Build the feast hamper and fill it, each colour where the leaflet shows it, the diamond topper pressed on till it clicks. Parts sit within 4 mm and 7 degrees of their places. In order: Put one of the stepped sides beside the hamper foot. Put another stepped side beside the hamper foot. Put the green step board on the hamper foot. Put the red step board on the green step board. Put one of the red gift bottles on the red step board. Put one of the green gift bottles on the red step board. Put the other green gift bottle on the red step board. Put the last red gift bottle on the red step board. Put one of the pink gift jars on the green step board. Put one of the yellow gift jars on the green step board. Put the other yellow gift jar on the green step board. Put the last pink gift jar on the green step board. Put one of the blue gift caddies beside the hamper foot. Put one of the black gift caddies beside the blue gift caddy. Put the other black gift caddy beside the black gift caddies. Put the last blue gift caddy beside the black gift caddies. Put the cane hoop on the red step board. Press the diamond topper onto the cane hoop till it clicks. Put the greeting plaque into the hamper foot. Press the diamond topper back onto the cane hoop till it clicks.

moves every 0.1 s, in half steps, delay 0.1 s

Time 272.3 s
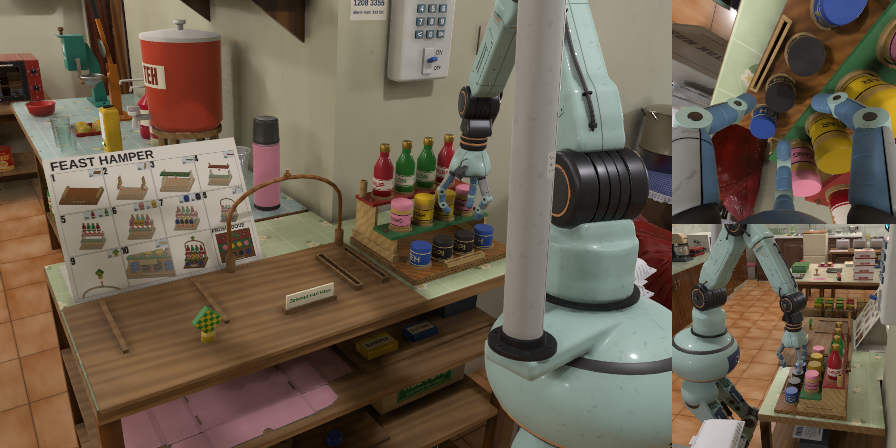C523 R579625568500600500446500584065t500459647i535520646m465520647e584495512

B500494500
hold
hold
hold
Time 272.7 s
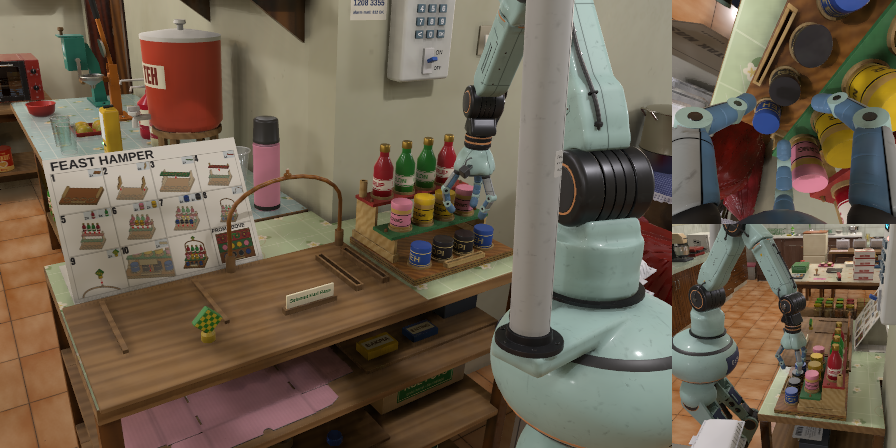C523 R581624569500600500446500584065t500459647i535520646m465520647e587495514

hold
R496486500t500503500i498499501m502499500
R486470497500498500500t500505500i496498501m505497500
R462458492500494500500t500505500i496498500
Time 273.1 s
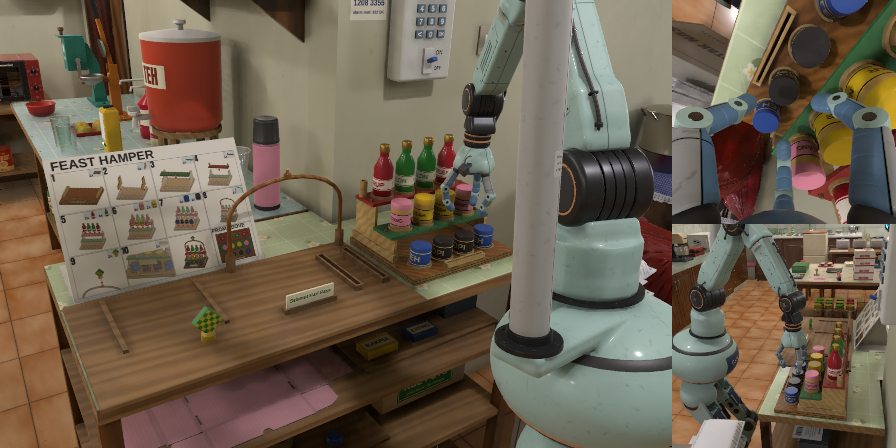C523 R580622569500600500446500584063t500460647i534520647m465520647e587494513

R437452488500490500500t500501500i499499500m501499500
R416454484500482500500t500505499i495497499m505497499
R406460481500476500500t500501500i499500500m501500500
R404466480499472502500t500504499i495497499m505497499
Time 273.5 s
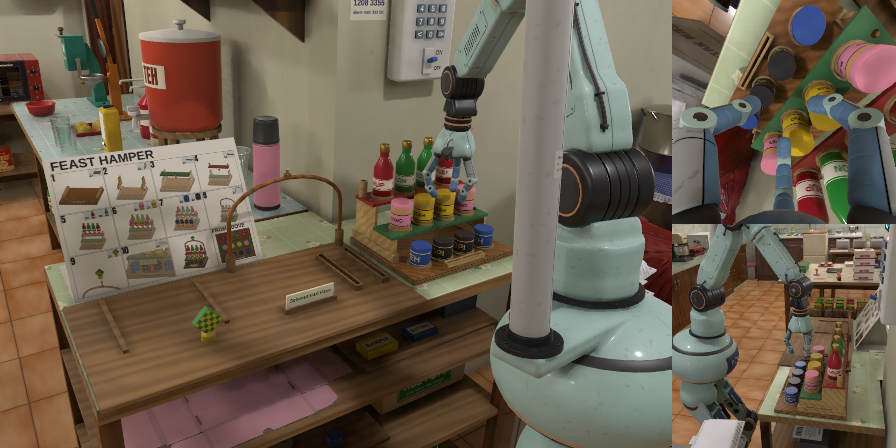C523 R565613566500600500437500578053t500465646i530518646m470517646e584491506

R404466480499468502500t500500501i499500500m500500501
R402464481499466502500t500500501m499500500
R403466480500468500500t500499500i501500500m499501500
R403466480500468500500
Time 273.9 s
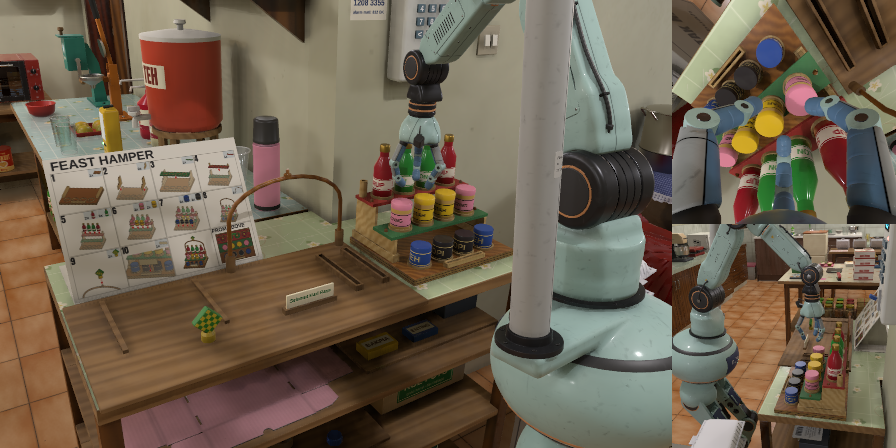C523 R544605562500600500421500561051t500466647i528517646m471517647e578490501

R400466480497468501500
R404466480497468501500
R404466482499466502500
R402466481499466502500
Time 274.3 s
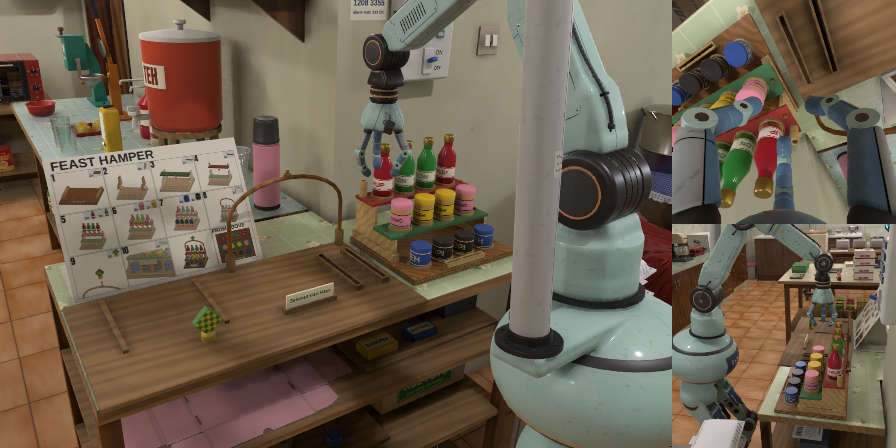C523 R523597558501600500408501539052t500466646i529517646m471517646e571491500

R403466480499468502500
R403464480499468502500
R404466482499468502500
R402474486502470501500
